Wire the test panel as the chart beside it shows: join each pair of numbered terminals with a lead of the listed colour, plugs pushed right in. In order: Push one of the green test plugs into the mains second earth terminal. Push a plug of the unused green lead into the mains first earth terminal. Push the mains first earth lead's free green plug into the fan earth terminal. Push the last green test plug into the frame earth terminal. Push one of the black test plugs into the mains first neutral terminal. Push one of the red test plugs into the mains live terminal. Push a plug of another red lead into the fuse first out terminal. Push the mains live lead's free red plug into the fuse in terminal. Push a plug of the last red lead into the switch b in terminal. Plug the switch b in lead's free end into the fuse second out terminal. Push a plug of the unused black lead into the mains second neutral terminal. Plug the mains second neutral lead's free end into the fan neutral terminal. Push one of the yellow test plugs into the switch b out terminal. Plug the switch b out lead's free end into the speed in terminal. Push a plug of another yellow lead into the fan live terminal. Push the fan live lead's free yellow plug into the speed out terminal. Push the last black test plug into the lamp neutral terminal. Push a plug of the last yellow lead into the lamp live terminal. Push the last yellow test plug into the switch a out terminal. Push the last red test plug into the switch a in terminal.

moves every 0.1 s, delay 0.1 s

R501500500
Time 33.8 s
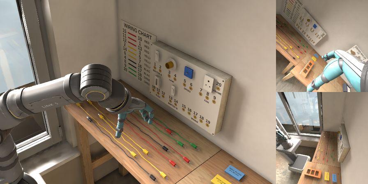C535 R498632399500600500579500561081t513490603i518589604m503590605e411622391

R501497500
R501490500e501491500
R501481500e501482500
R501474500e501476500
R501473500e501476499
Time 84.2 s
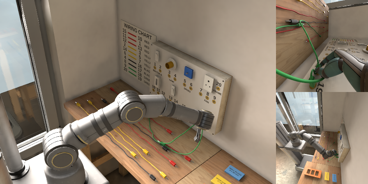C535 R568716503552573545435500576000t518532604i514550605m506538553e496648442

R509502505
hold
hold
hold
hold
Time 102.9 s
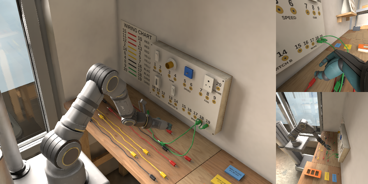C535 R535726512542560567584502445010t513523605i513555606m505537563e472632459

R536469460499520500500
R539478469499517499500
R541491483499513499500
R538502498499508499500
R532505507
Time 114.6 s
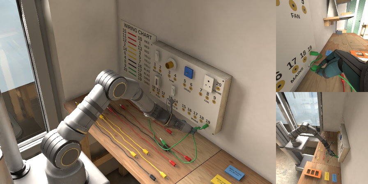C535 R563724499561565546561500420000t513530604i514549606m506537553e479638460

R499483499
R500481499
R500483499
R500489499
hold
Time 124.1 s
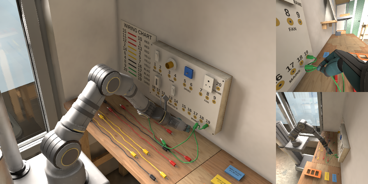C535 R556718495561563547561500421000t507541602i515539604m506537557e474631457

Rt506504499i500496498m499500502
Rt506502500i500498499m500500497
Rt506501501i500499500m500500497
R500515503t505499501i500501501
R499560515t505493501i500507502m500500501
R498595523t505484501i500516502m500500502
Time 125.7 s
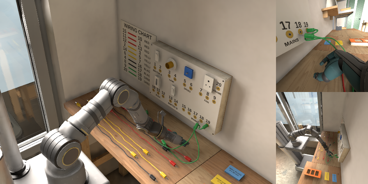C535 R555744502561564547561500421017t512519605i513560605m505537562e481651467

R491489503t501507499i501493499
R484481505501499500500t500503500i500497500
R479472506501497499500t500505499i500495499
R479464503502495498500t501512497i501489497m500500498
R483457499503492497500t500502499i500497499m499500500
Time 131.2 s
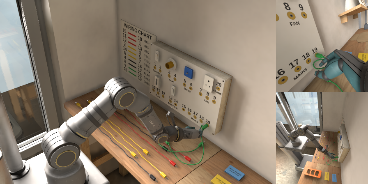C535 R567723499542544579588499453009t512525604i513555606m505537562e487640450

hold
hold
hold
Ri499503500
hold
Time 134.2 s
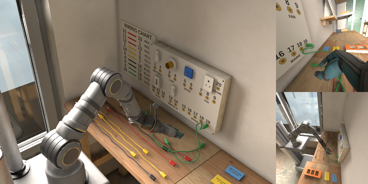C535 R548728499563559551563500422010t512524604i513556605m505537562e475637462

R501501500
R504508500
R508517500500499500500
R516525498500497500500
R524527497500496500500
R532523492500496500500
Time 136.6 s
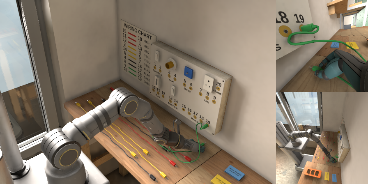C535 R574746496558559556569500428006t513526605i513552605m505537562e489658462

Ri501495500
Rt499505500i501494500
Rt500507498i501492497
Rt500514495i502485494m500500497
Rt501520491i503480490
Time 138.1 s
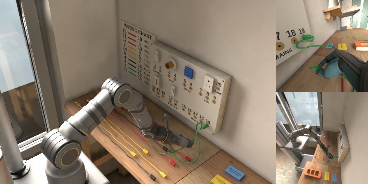C535 R559739497560560554567500426001t513529604i514548606m505537554e483647463

R476459510499505501500t502518493i502481492
R486455506499504501500t503520492i503480491
R495453501499503501500i503479491
R505458496t503518493i502482492
R514466493t502512497i502488496
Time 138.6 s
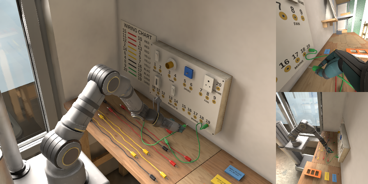C535 R551719500562561549563500422001t513529604i513548606m505538553e473633460

R521479492t502510497i502490497
R525491493
R524502496
R520508501
R514510503
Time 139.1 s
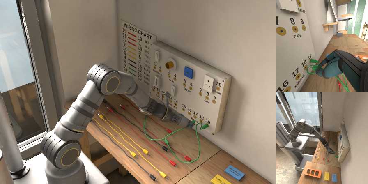C535 R560713497562562549562500422002t514529605i514549606m505538553e474630456

R509509504
R505506503
R503504502
hold
hold
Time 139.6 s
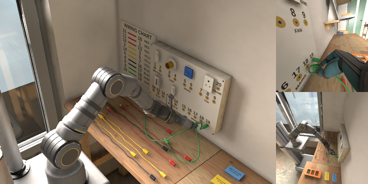C535 R564716499562561549562500422002t514529605i514549606m505538553e477634458

hold
hold
hold
hold
R499500500
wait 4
R501500499
R502501499
R503501501
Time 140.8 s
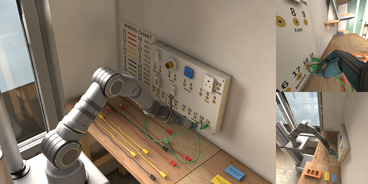C535 R563717499562561549562500422002t514529605i514549606m505538553e477634458

R504500502
R504500503
R504499503
R503500503
R503500502
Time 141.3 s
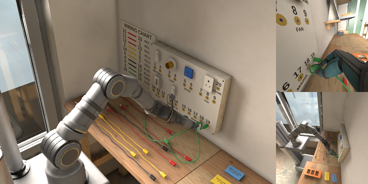C535 R565717500562561549562500422002t514529605i514549606m505538553e478635458

hold
hold
Rt502510497i502487495
Rt502512496i502485494
Rt502514495i502483493
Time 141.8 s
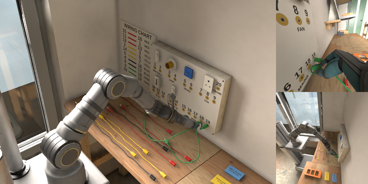C535 R565717500562561549562500422002t514529605i514549606m505538553e478636458

R501500501t503522491i504477489
R502500502500501501500t502518494i503482493
R504499504t503520492i504480491
R505499506t503522491i503477489
R506500507499500500500t504525489i502473486
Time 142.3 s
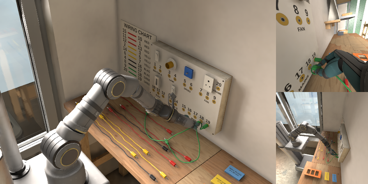C535 R566717501562562549562500421001t514530605i517548606m505538553e478636458

R506500507t504527487i505472484
R507500507t504528486i506471484
R508500508
R509500509
R509500510
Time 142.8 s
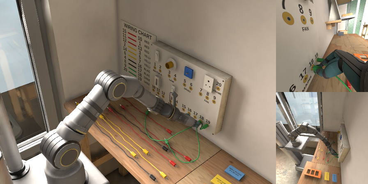C535 R568717502562562548561500421000t513530604i513548606m505538553e479638459

Rt503528486
R506501508
hold
hold
hold
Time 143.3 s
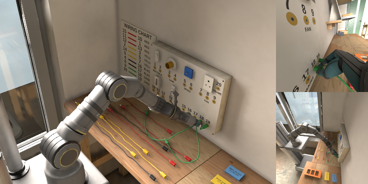C535 R569716504562562547561500421000t510531604i513549606m505538553e480639460

R503501502t503514495i503483494
R501501498500500500500t501500500i500499500
R501501498t500499500i500501500
Rt500499500i500501500
Rt500499499i500502499
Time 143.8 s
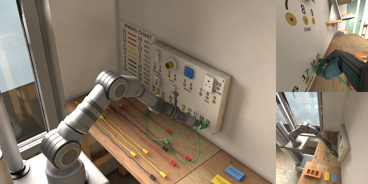C535 R568716503562562547561500421003t510529604i513551607m505538553e479638459

R500500498t500498499i500502499
R496496495t501494500i499506499m500498503
R490491493500499500500t502493501i500505500m500499503
R479488493501496500500t502495501i500503500m500499506
R468490497501492499500t502499501
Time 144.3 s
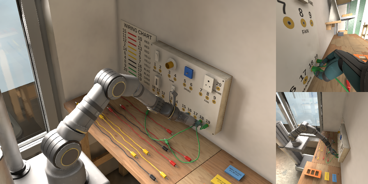C535 R566715502562562548562500421011t511523604i513556606m506537555e478636459

R459497511501488499500i500499500
R455505525501485499500m500500502
R453512536501482499500m500500502
R454516540501481499500
R454518541501480499500m500500502
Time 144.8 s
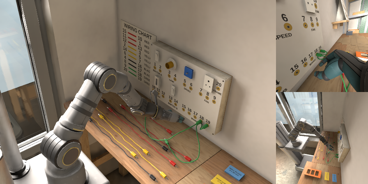C535 R548715509552560560576500434011t513523605i513556606m506536560e471629458

R454518541501480499500
R453518541501480500500m500500502
R454518540501480500500
R455518539501481500500
R459520538501482501500
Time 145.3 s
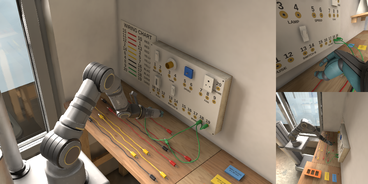C535 R524724532529559575594499465010t513523605i513556606m506536562e469633464

R469524533500486501500
R481527527500490501500
R492525519500494500500
R498519512
R501510506
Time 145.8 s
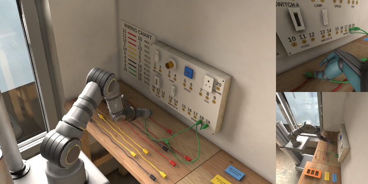C535 R512736546515559579598500482010t513523605i513556606m506536562e469643471

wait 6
R501499499
hold
hold
R502503506
R503506513500501500500
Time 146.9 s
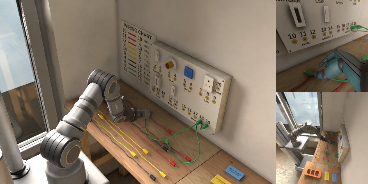C535 R512737546514559580598500482010t513523605i513556606m506536562e470645473

R504511518500503500500
R504514519500504501500
R503516517
R503516514500502500500
R502513509
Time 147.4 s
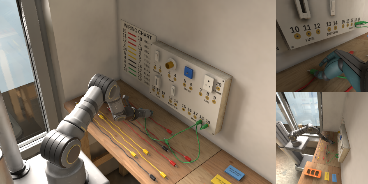C535 R514743554517559579598500479010t513523605i513556606m506536562e469653477

R501509505
R501505501
R501503500
Rt498500500
hold
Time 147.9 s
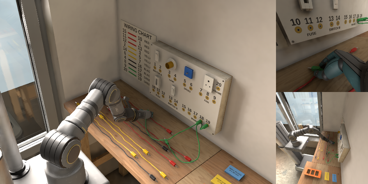C535 R514746556518559579598500478010t515523605i513556606m506536562e469658479

Rt497500500
hold
R500502500500500500500t496500500
Rt497505500i500494500
Rt498505500
R501502500t498506500i500494500
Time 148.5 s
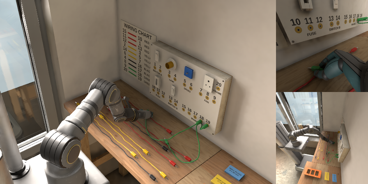C535 R514746556518559579598500478008t515525605i513553606m506536562e469658479

Rt498507500i501493500
Rt498507499i501494500
Rt498504499
Rt498514496i502488496m500500499
Rt499522492i503481492m500500497
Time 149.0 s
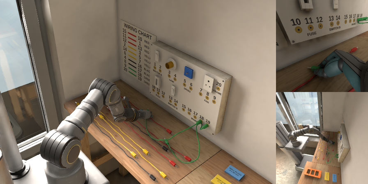C535 R514746557518559579598500478003t516527606i513548607m506536562e469658479

Rt500527490i504477489
Rm500500497
R501497499m500500497
R500490497
R499481492500502500500m500500497
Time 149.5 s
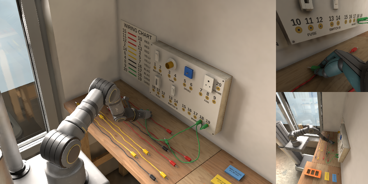C535 R514746557518559579598500478001t515528606i514546606m506536558e469658479

R497474483500503500500
R497472472500505500500
R501473460499507501500m500500498
R507475450499509501500
R513477445498510501500
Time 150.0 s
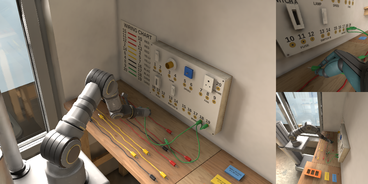C535 R514734545523559577596501471001t514528606i514547606m506537555e468645474

R518477444498511500500m500501498
R524475446498511500500
R528472450499512500500
R533469455499512501500
R535466459499512501500
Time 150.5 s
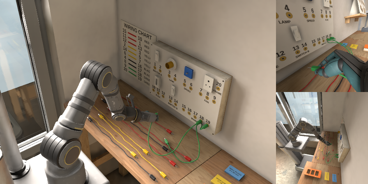C535 R523723520536561571589500455001t514528606i514547606m506538553e467630462

R537463464499511500500
R537461466499511500500
R537460468500512500500
R536459467500512500500
R535459467500511500500
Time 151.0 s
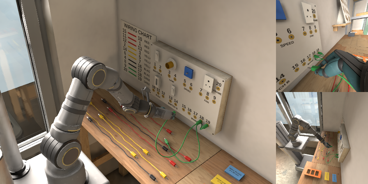C535 R541705503548562562579500439001t514528606i514547606m506538553e464620449

R535459467500511500500
R535459467500511500500
R536463471500511499500
R538469477500510499500
R537479489500508500500
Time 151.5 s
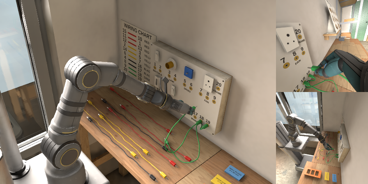C535 R555688489557562554568500427001t514528606i514547606m506538553e460616441

R533490502500505500500
R526498510500503500500
R519501511
R512501508
hold
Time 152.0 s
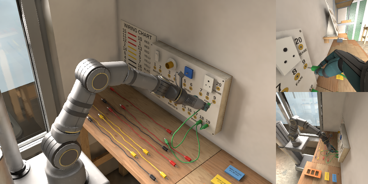C535 R570683489561562549562500422001t514528606i514547606m506538553e467620444

hold
hold
hold
hold
R500500500
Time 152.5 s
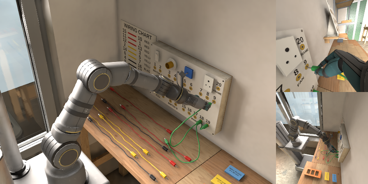C535 R571683489562562549562500422001t514528606i514547606m506538553e468620445

hold
hold
R500500499
R500498498
R500497497
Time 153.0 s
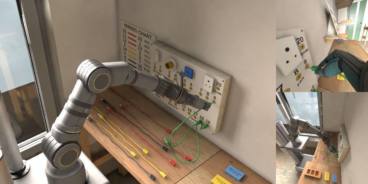C535 R571683489562562549562500422001t514528606i514547606m506538553e468620445

hold
R502499500
R503500502
R504500503
R504500503
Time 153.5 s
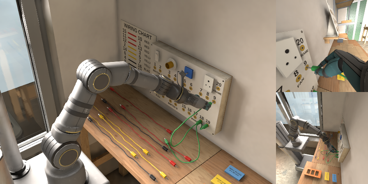C535 R571682489562562549562500422001t514528606i514547606m506538553e468620445

R504499503
R504499502
hold
R502500501
hold
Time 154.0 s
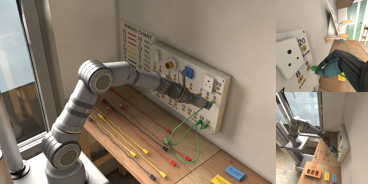C535 R573682490562562549562500422001t514529606i514547606m506538553e469621445

hold
hold
hold
R502502502502500498500t503528488i505474487
R503503503504500495500t504532484i506470483
R504504505504500495500t504533484i506469483
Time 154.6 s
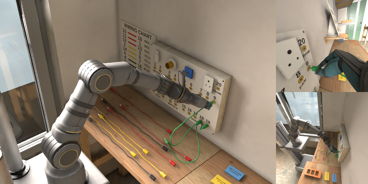C535 R573682490562561549562500422001t513529606i514547606m506538553e469621446

R505503507504500495500
R506502508
R507502508
R507501508
R508501509
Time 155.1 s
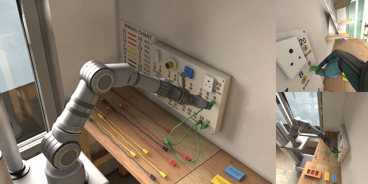C535 R574683492566554552562500421000t512529605i513547606m506538553e470623448

R509500510
R508501509
hold
hold
hold
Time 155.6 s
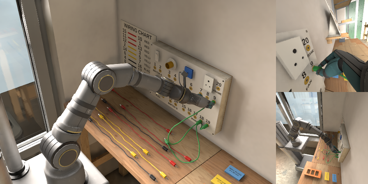C535 R576683493566554552561500421000t510530605i513548606m506538553e472624449

hold
R503502503t503517494i503483493
R500502500500500500500t501500500i500499500
R500502500t500499500i500501500
Rt500498500i500501500
R501501500i500501499
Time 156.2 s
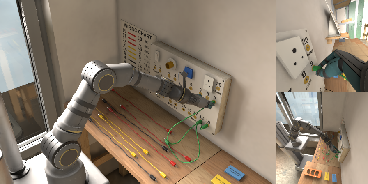C535 R575683493566554552561500421003t510529605i513550607m506538553e471624449

R500500500t500498499i500503499
R496496497500499500500t501493499i499512499m500499504
R490491493500498500500t502493499i499512497m500498504
R479488491500494499500t502497500i499507498m500499506
R470490493500488498500i500499499
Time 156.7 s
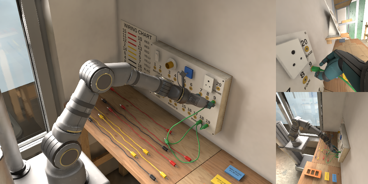C535 R573681492565554553563500422013t511522604i512559605m506536556e469622447

R464499502500482495500t501502500m500501505
R461509512500477494500i501496501
R461521520500474494500
R462528522499472495500
R464534522498471496500
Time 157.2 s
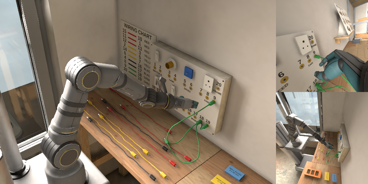C535 R555684496549550571584493446011t512523604i513556606m506537562e461616440

R466539520497470498500
R467542519496470500500
R467544518496471502500
R468545518496471503500
R469546519495472504500
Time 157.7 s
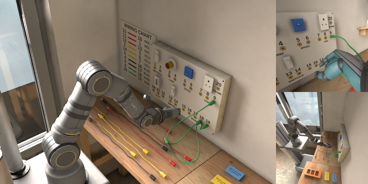C535 R538703506513554583599491491010t512523604i513555606m506537562e469619440

R473548519495472505500
R478549517495474506500
R488547512497480505500
R498543506498486503500
R503534502
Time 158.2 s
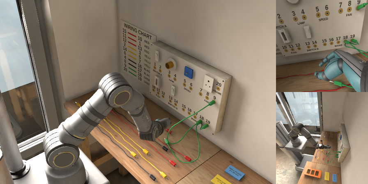C535 R526726514476558578596499530010t512523604i513555606m506537562e484631442

R503525500
R502513499500499500500
R501505500
hold
hold
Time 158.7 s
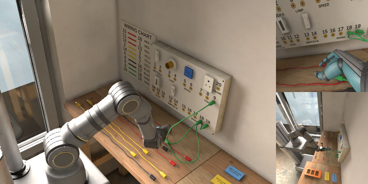C535 R527735514472559576594500534010t512523604i513555606m506537562e491640443

R503504499
R506509497500501500500
R511514491500502500500
R515515484
R518513478500502500500
R517511477500502500500
